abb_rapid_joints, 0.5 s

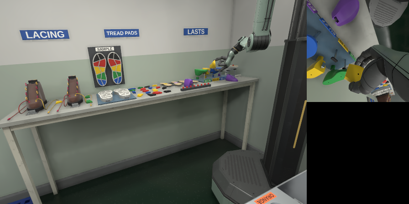R joints 84 1 98 43 -94 128, 317 -408 975, 94 -25 -23, -11 41 -91, 57, tips 19 16 149, 31 92 150, 8 93 150, -14 51 68. Torso joints 826. Base. Camera 292 1084 1111, 38 -87 -31, -92 -38 -7
MoveAbsJ [83.8,0.7,97.6,43.3,-94.5,128.4], vmax, fine, tool0;
g_MoveTo 57.4;
Set_thumb [19.3,16.0,148.7];
Set_index [31.2,92.0,149.9];
Set_middle [8.2,93.1,149.9];
Set_ring [-13.6,50.7,67.9];
Set_torso [826.3];
Set_base [0.0,0.0,0.0];

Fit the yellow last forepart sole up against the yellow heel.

MoveAbsJ [74.1,8.1,100.5,20.9,-100.5,112.8], vmax, fine, tool0;
g_MoveTo 42.5;
Set_thumb [21.8,55.2,139.7];
Set_index [28.9,71.8,145.8];
Set_middle [7.7,73.9,143.9];
Set_ring [-13.6,50.7,67.8];
